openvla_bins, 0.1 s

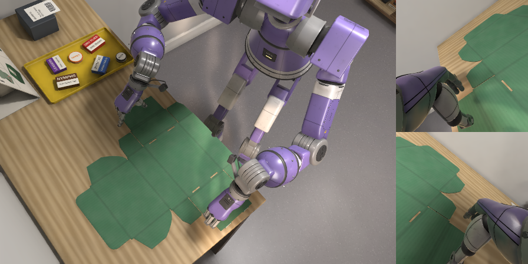R -234 -61 1334, -2 41 91, -75 60 -29, 69, tips 15 -11 123, 15 102 125, 6 44 80, -10 40 76. L 63 250 1204, -2 40 92, 75 -60 28, 57, tips 15 -10 124, 21 -82 126, 4 -83 126, -12 -84 122. Base. Camera 1201, 13 -49 -87

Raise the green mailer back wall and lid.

128 128 128 128 128 128 184 128 128 128 128 128 128 128 128 128 128 128 127 128 128 128 128 128 128 152 128 128 128 128 128 128 128 128 128 128 128 128 128 128 128
